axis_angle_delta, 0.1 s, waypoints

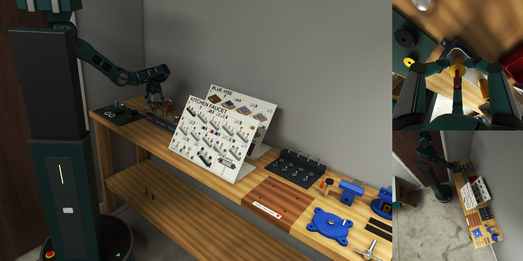R 401 -367 95, 0 0 -100, -54 -84 0, 35, tips 0 -26 152, 22 13 152, -23 13 152. Base. Camera -1285 -526 791, 89 -6 -45, -4 -100 5

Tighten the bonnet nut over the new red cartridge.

position: 0.0 -0.1 0.0; rotation: -0.01 0.00 -1.00 34.2; gripper: 1.5; thumb: 0.0 0.8 -0.4; index: -1.0 -0.5 -0.4; middle: 1.3 -0.7 -0.6
base: 0.0 0.0 0.0
